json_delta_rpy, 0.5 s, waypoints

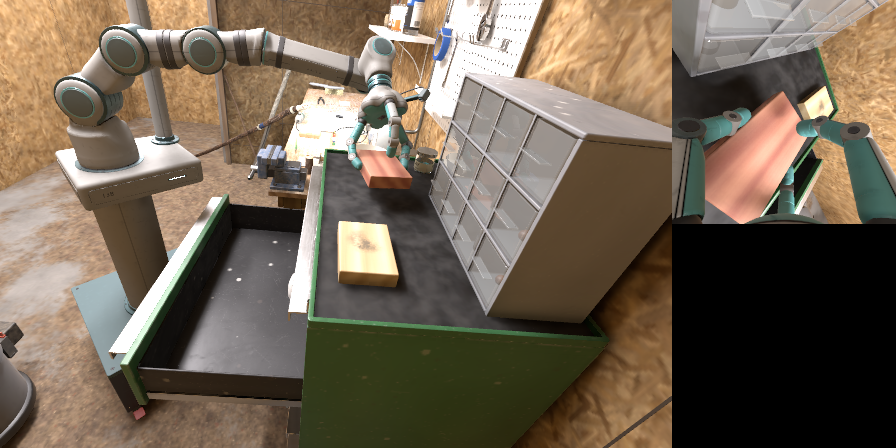R 700 423 413, 61 -45 -65, -25 -89 38, 85, tips 0 -61 179, 26 15 173, -55 37 179. Camera 1098 -174 693, -55 62 -56, 70 71 10

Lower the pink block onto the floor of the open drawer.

{"arm": {"position": {"x": -0.4, "y": 0.3, "z": 0.0}, "rotation": {"roll": -0.1, "pitch": 0.1, "yaw": -0.1}, "grip": 0.33, "thumb": {"thumb_x": 0.0, "thumb_y": 35.4, "thumb_z": -9.5}, "index": {"index_x": -10.9, "index_y": -6.2, "index_z": -6.5}, "middle": {"middle_x": 36.0, "middle_y": -38.2, "middle_z": -15.3}}}
